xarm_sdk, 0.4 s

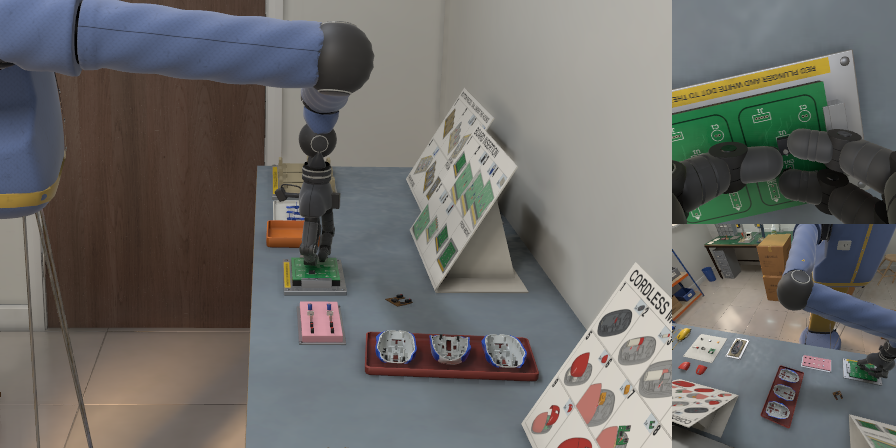R 671 143 810, 0 5 -100, 38 93 5, 0, tips 0 -13 159, 15 12 161, -15 7 159. Base. Camera 327 -2058 1554, 17 94 -29, 99 -17 2
arm.set_servo_cartesian([671.4, 142.6, 809.9, 177.3, -0.9, 157.9])
arm.set_gripper_position(0)
arm.move_thumb(0.0, -12.5, 158.8)
arm.move_index(15.2, 11.7, 160.7)
arm.move_middle(-15.2, 7.5, 158.5)
base.move(0.0, 0.0, 0.0)

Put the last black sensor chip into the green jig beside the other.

arm.set_servo_cartesian([671.3, 142.2, 811.7, 177.3, -1.1, 157.8])
arm.set_gripper_position(27)
arm.move_thumb(0.0, -15.7, 158.6)
arm.move_index(15.2, 14.7, 160.7)
arm.move_middle(-15.2, 10.4, 158.5)
